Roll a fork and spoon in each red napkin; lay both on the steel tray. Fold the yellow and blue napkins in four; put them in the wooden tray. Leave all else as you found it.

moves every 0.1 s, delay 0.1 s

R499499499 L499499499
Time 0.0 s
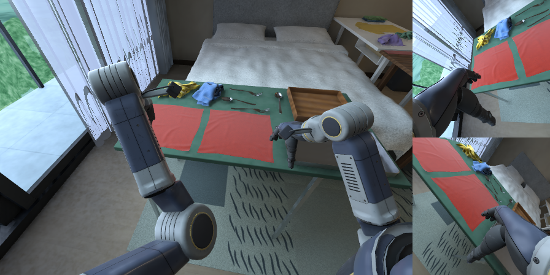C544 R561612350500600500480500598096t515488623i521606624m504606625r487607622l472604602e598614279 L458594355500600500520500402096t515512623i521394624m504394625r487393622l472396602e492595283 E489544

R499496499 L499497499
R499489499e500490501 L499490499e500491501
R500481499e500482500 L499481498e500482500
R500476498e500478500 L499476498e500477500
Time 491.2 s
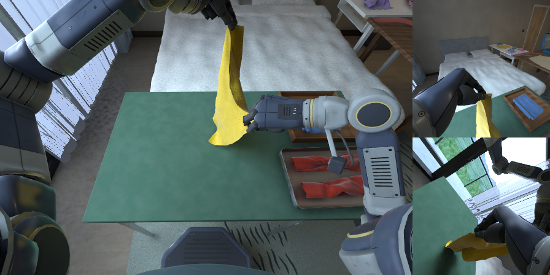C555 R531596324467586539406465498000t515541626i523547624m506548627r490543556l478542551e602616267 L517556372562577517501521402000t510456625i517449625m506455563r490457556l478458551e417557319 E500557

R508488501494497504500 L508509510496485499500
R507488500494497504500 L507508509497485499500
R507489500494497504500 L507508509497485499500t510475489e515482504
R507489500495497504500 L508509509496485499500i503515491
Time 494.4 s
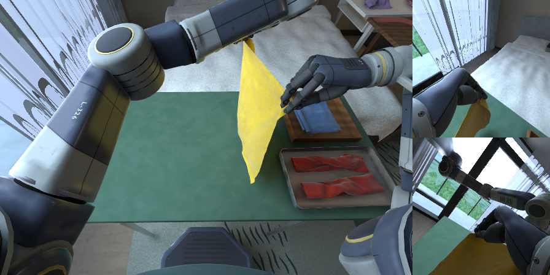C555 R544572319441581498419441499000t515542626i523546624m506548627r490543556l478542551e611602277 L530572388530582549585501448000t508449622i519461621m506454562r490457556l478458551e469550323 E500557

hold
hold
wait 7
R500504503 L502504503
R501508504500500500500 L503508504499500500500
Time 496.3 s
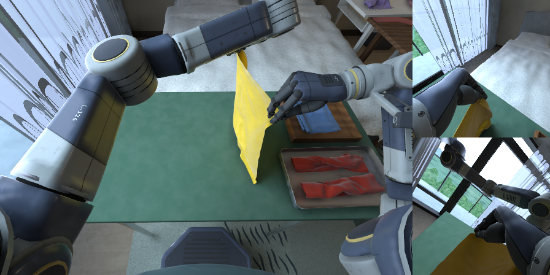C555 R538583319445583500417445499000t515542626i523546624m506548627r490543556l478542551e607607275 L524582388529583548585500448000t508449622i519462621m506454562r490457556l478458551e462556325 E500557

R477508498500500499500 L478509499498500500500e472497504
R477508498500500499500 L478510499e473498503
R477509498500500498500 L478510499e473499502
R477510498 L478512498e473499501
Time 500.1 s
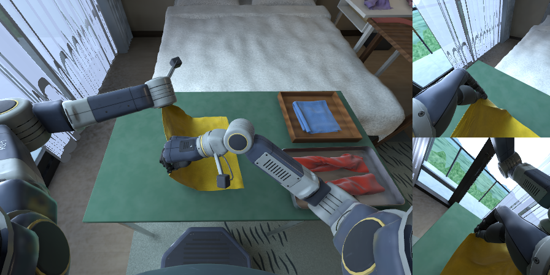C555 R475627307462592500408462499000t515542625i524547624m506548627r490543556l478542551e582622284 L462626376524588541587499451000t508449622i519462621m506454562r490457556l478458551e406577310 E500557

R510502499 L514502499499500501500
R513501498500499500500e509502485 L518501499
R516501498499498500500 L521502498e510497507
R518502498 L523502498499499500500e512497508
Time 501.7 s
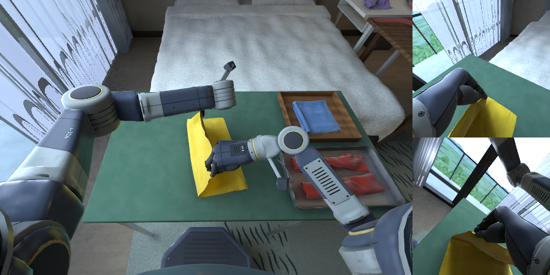C555 R508631306459591498409459496000t515542625i524547624m506548627r490543556l478542551e598620260 L499630376517591539589504454000t508449622i519462621m506454562r490457556l478458551e442579324 E500557

R520513506499499500500 L521513504500500501500e521501501
R519514505499499501500 L521515504499500502500e522502500
R519515505500499501500 L520516505499499502500
R519516506500499500500 L520516505
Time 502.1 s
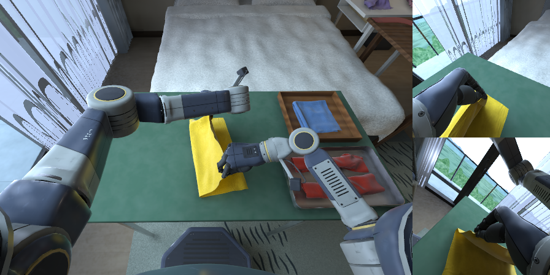C555 R517636308458591498409458495000t515542625i523547624m506548627r490543556l478542551e599619255 L507636377514591539589506455000t508449622i519462621m506454562r490457556l478458551e453581324 E500557

R518517506500499500500 L519517504500499501500
R516518505500499500500 L518519504500499502500
R515519505 L517520504
R514520505500499501500 L517521505499500502500
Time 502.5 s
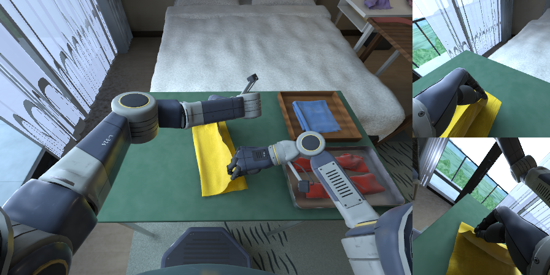C555 R524643309457590497410457494000t515542625i523547624m506548627r490543556l478542551e600619251 L515643378511591539589508456000t508449622i519462621m506454562r490457556l478458551e464584321 E500557

R513521505 L515522505499499502500
R512521505499498501500 L515523505499499502500
R511519505 L514521505500499503500
R509517505500499501500 L513519505500499503500
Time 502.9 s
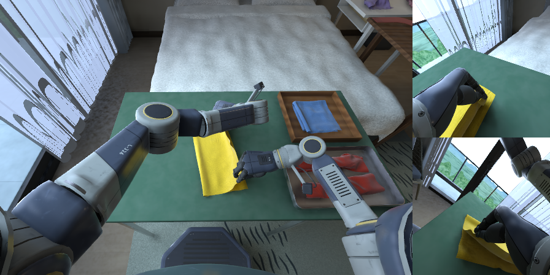C555 R530651309456589496411455492000t515542625i523546624m506548627r490543556l478542551e599620250 L520651379507592538590511457000t508449622i519462621m506454562r490457556l478458551e477587316 E500557

R506514504500499501500 L510516505499498503500
R504511503 L507513505
R502507503500499500500
hold
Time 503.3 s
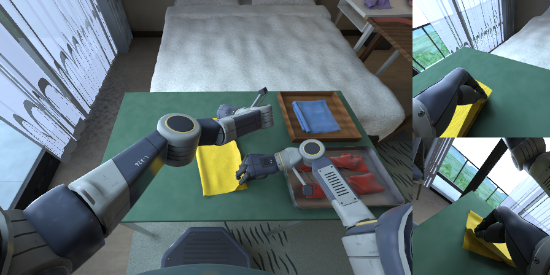C555 R531656310454589495412454491000t515542625i523546624m506548627r490543556l478542551e598620250 L522655379504592538590513458000t508449622i519462621m506454562r490457556l478458551e485588311 E500557

L503504506
hold
hold
hold
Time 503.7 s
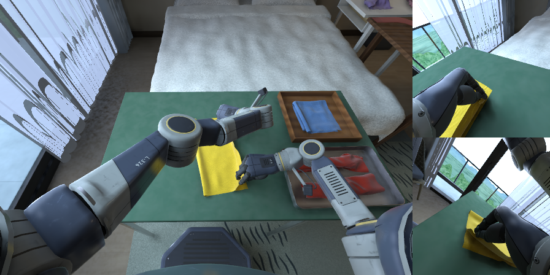C555 R531656310454589495412454491000t515542625i523546624m506548627r490543556l478542551e598620250 L522655379504592538590513459000t508449622i519462621m506454562r490457556l478458551e485588311 E500557

hold
L504504504
L504505503
hold
hold
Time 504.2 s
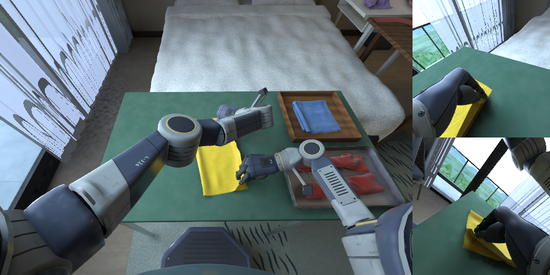C555 R531656310454589495412454491000t515542625i523546624m506548627r490543556l478542551e598620250 L522655379504592538590513459000t508449622i519462620m506454562r490457556l478458551e485588311 E500557

hold
hold
R499499503e505495484 L501500504
R496495502 L498496503
R493490501500501499500 L493491502499501499500e468490521
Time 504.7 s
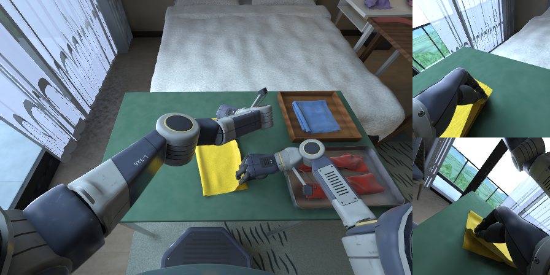C555 R531654309454589495412454491000t515542625i523546624m506548627r490543556l478542551e599619251 L521654379504592538590513459000t508449622i519462620m506454562r490457556l478458551e482588312 E500557

R491486501500502499500 L490488501499501498500
R489482500500502499500 L487485500498501497500
R487481499500502499500 L485482499498501496500
R485481500500501498500 L483481499499501497500
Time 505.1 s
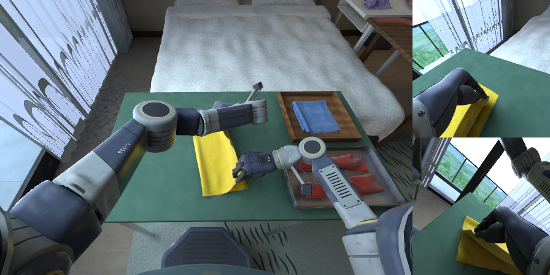C555 R526647308455589497411455494000t515542625i523546624m506548627r490543556l478542551e599619249 L515646377508593536590509457000t508449622i519462620m506454562r490457556l478458551e468585320 E500557

R483482500500501498500 L482484499500501498500
R481484500500501498500 L482486499500501498500
R479485500500501497500 L480486499500501498500e465490508
R478485500 L479486499500501498500e465490506
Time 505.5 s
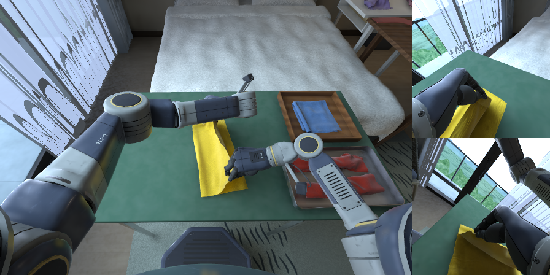C555 R518639307459591497409459495000t515542625i523547624m506548627r490543556l478542551e599620253 L507638376512592537589506455000t508449622i519462620m506454562r490457556l478458551e454582323 E500557

R477485500500500498500 L479488499e468490504
R477487500500500497500 L479489499500501498500
R477489500501501497500 L478490499
R475491500501501497500 L477492500500500499500
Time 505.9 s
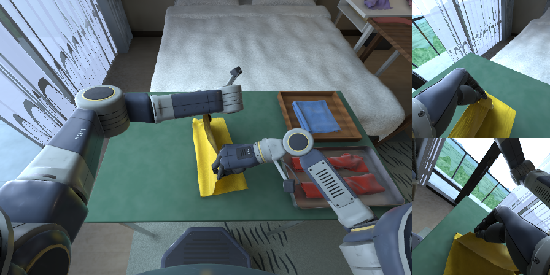C555 R509632305462593498408462495000t515542625i524547624m506548627r490543556l478542551e597620259 L497632374515592537589504454000t508449622i519462620m506454562r490457556l478458551e442580324 E500557

R474493501500501496500 L477495500499500499500
R473496500500501495500 L476498500499500499500
R473498500500501495500 L476499500499500499500e470494495
R472499500500501495500 L476500499499500499500e470493494
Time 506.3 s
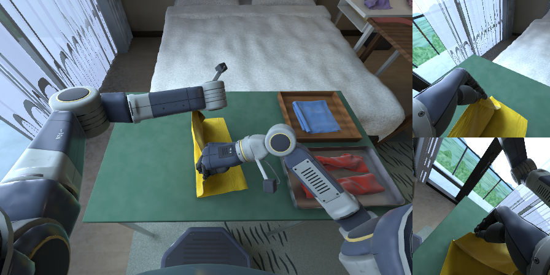C555 R498630304468595499405468497000t515542625i524547624m506548627r490543556l478542551e593621270 L487630373516592537589503454000t508449622i519462620m506454562r490457556l478458551e431579322 E500557

R472499500500502495500 L476500499499500499500e470495492
R473500500500502496500 L476501500499500499500e471497491
R474502500500501496500 L476502500499500499500e472496490
R474506500500501495500 L476506500498500499500
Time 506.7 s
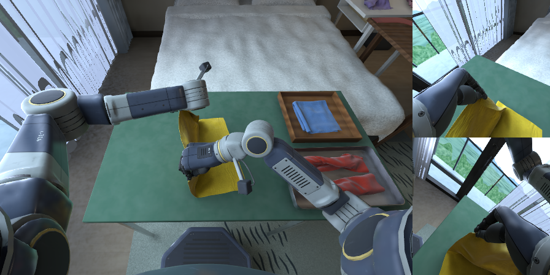C555 R486629303475597499403475499000t515542625i524547625m506548627r490543556l478542551e587621281 L476629372518592536589501454000t508449622i519462620m506454562r490457556l478458551e420578318 E500557

R474509499500501495500 L477509501498500499500
R474512499500501495500 L478512501498500498500
R475513500500501495500 L478513501498500498500
R475513500500501495500 L478513501498500499500e475499485
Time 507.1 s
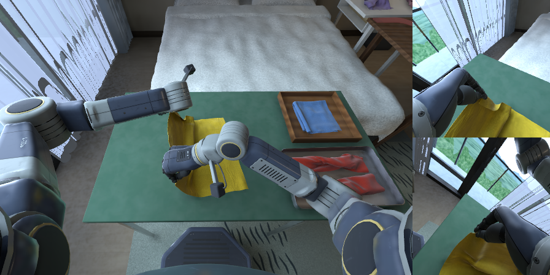C555 R475633302482598499402482500000t515542625i524547625m506548627r490543556l478542551e578620291 L466633371520592533589497454000t508449622i519462620m506454562r490457556l478458551e411581313 E500557

R475513500500501495500 L478513501498500499500e476497485
R476514500500501495500 L478514501498500499500e476499483
R476515500500501494500 L479515501498500499500e477500482
R477516500501501494500 L480515502497500499500
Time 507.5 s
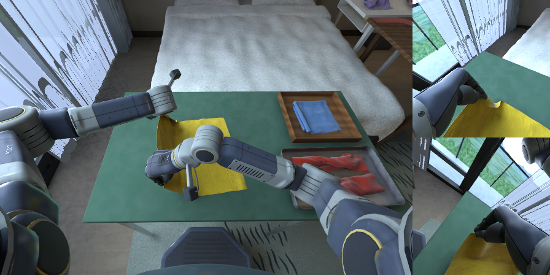C555 R465639301491600500400491502000t515542625i524547625m506549627r490543556l478542551e568618298 L456639370522593531589495454000t508449622i519462620m506454562r490457556l478458551e404581307 E500557

R478517500500501495500 L480517502497500499500
R479518501500501495500 L481519502496500499500
R479519502500501495500 L483519503496500499500
R480520501500501495500 L483519503496500499500e484499485
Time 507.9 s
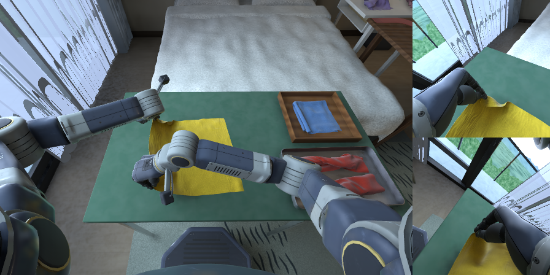C555 R456646301499600500400499504000t515542625i524547625m506549627r490543556l478542551e558616303 L448646370523594526589491455000t508449622i519462620m506454562r490457556l478458551e400584303 E500557

R480520502500501495500 L483520503496500499500e484500484
R480520502500501495500 L483521503496500499500e485500484
R481520502500501495500 L484521503496500499500e486500485
R484519502500501495500 L487519504497501499500
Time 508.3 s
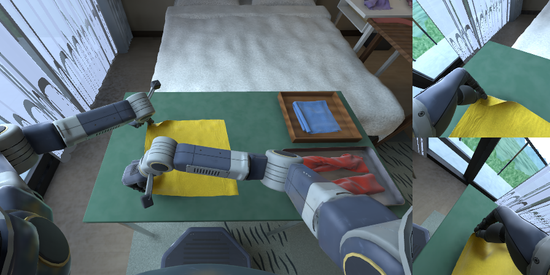C555 R448654301507600500400507506000t515542625i524548625m506549627r490543556l478542551e547613305 L440654370525595521588486455000t508449622i519462620m506454562r490457556l478458551e398585300 E500557

R487517502499500495500 L489517504497501499500
R490513502499500496500 L492513504497500499500
R493510502500500497500 L495510503498500500500
R496506502 L498506503499500500500
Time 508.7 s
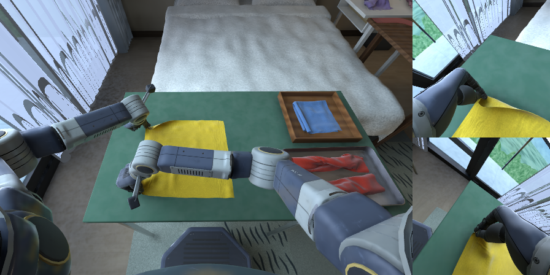C555 R443659301513599499401513506000t515542625i524548625m506549627r490543556l478542551e540611306 L436659371527595517588483455000t508449622i519462620m506454562r490457556l478458551e398587298 E500557

hold
hold
hold
hold
R499502501t503525489i496490496m499488492r500500501l500500501 Lt509482493i502511494
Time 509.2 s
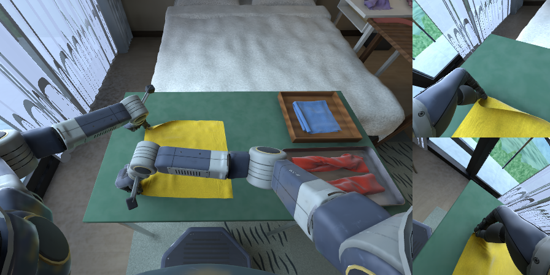C555 R443659301513599499401513506000t515542625i524548625m506549627r490543556l478542551e539611306 L436659371527595517588483455000t508449622i519462620m506454562r490457556l478458551e397587298 E500557

Rt501509496i499501500m500501496r500500503l501498504 L500502503t508499499i499495501m501503505r500501502l500500502
R499501502t500489499i501514501m501514498r500498507l501498506 Lt507518502i497479504m500502509r500502507l501503505
R499501502t501483500i501519501m502517499r500498508l501498506 Lt507519502i496474505m500502510r500502506l501503507
R498501501t502481499i500519499m501518500 L500502503t508528503i496467506
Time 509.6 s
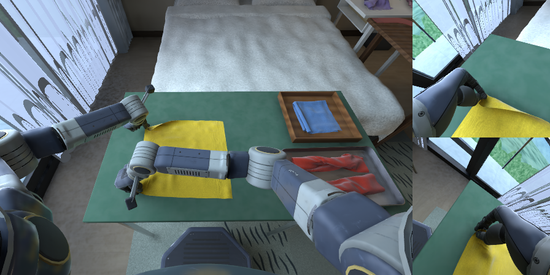C555 R442659301513599499401513506009t515535624i524559626m506560625r490541562l479540556e539611306 L436659371527595517588483455000t507452620i519458619m506456570r490459562l479461556e397587298 E500557

Rt500489500i500511499m500509500r500499503l501499503 Lt511531504i495463506m500500504r500500502l500500504
R499502501t500496499i500503499m500503500l500500502 L500502503t505515501i498484501r500500502l500500502
R499502501t499500500r500500501 Lt500501500i499500500
R498501501t500501500i500499500r500500501 L501502504t498495500i501507500r500500502
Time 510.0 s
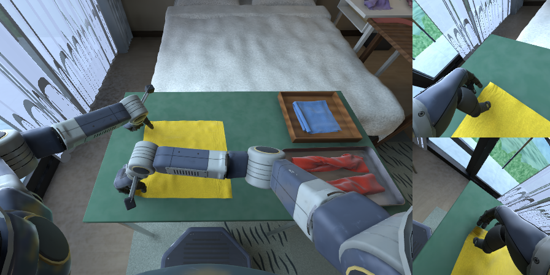C555 R442659301513599499401513506029t515525624i524569625m506569625r490540565l478539559e538611306 L436659371527595517588483455024t517479624i514425625m506456574r490459564l479461560e397587298 E500557

R498501501m500499500
L500502503
R499502501
hold
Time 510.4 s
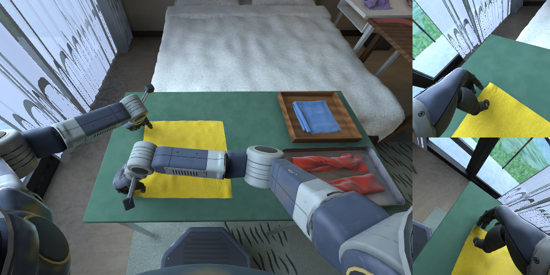C555 R441659301513599499401513506027t515525624i524568625m506568625r490540566l478539560e538610306 L435659371527595517588483455017t515475624i515431625m506456574r490459565l479461560e397587298 E500557

hold
R500501502
hold
Rt500496500i500504500m500504500 L501501503t500503500i500497500
R503498501500499500500 L503498503500499501500
R506494501500499501500 L506495502501497502500
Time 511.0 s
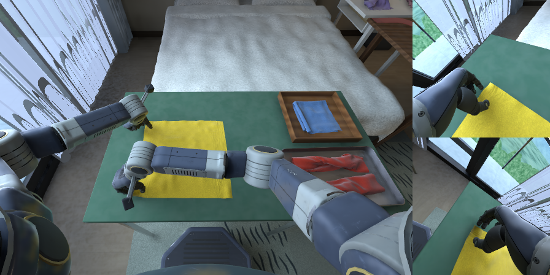C555 R441658301513599499401513506033t515523624i524571625m506571625r490540566l478539560e538610306 L436659371526595517588484456020t515477624i516429625m506456574r490459565l479461560e398586299 E500557

R510491502500498502500e510500502 L511491502502495503500
R513489502500497503500 L514489502503494503500
R517489502500497503500 L518489504503493503500e503494506
R521492501499498502500 L522492505502492503500e508495510
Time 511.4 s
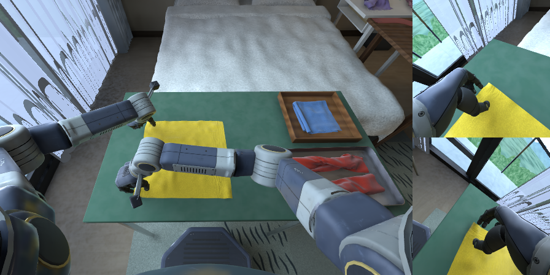C555 R446653301509600500400509502035t515522624i524572625m506572625r490540566l478539560e545611307 L441654372520595523592489463021t515478624i516428625m506456574r490459565l479461560e401586303 E500557

R523496502499498502500 L526496506502492503500e514499513
R525500503500498502500 L528500507502492503500e517502513
R526501503500498502500 L529502508502492502500e520502513
R527502502500498502500 L529502508501492502500e522501513
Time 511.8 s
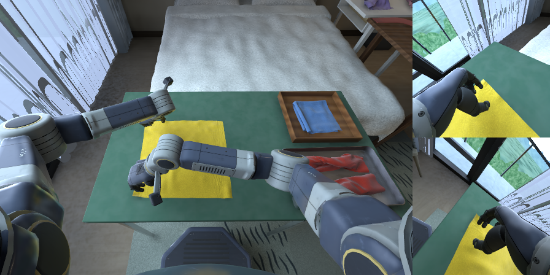C556 R457652301505600500400505500035t515522624i524572625m506572625r490540566l478539560e556615304 L452652374514595528596494474021t515478624i516428625m506456574r490459565l479461560e412587311 E500557

R527502502500498502500 L529503508501492502500e524502512
R526502503499498502500 L529503508502492503500e525502511
R525503503499497502500 L529503509502492503500e526501510
R525504502 L529504508502492502500e527501509
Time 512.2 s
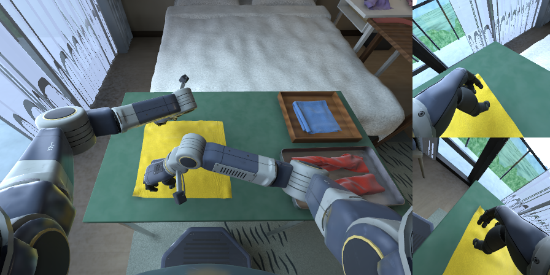C555 R468652302501600500400501497035t515522624i524572625m506572625r490540566l478539560e567619298 L463652377506595532599498486021t515478624i516428625m506456574r490459565l479461560e427588317 E500557

R524507502500498501500 L527508507501493502500e525501506
R521511502500498501500 L524512506501495502500
R515514502 L519515505501497501500
R511516501 L514517504
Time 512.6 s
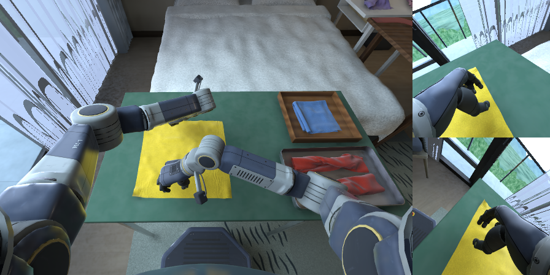C555 R477655302499600500400499494035t515522624i524572625m506572625r490540566l478539560e575621291 L473656378501594534600501495021t515478624i516428625m506456574r490459565l479461560e441590320 E500557

R507515502 L509516504
R504512502 L506513503
R502508502 L504508503
hold
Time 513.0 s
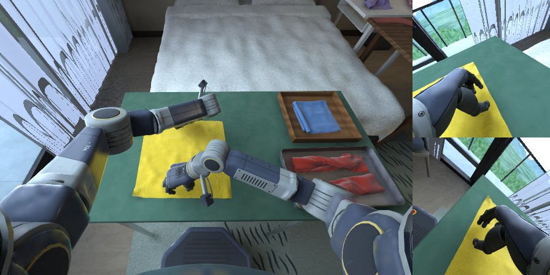C555 R479660302500600500400500494035t515522624i524572625m506572625r490540566l478539560e577622287 L475660379501594534600501495021t515478624i516428625m506456574r490459565l479461560e445592319 E500557

hold
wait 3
L502503504
hold
hold
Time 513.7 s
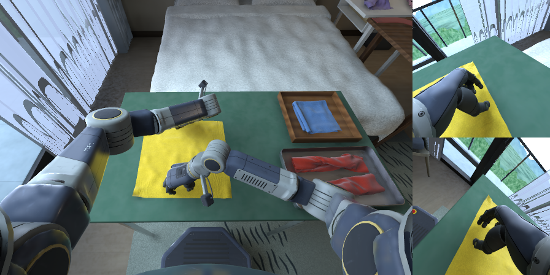C555 R479660302500600500400500494035t515522624i524572625m506572625r490540566l478539560e577622287 L475660379501594534600501495021t515478624i516428625m506456574r490459565l479461560e445592319 E500557

L502503503
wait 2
R499505501 L501505502
R499507501 L501507502
R500508501499500500500 L501508502
R500507502 L501508502499499500500
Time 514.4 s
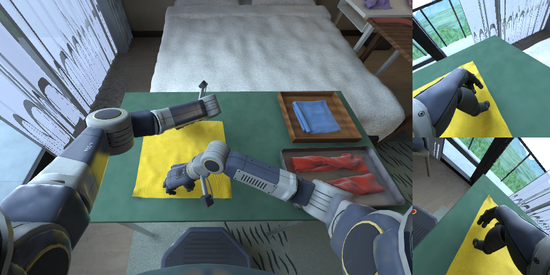C555 R479661302500600500400500495035t515522624i524572625m506572625r490540566l478539560e577622287 L475661379501594534600501495021t515478624i516428625m506456574r490459565l479461560e445593319 E500557

R499505502
hold
R499503501500500500500
hold
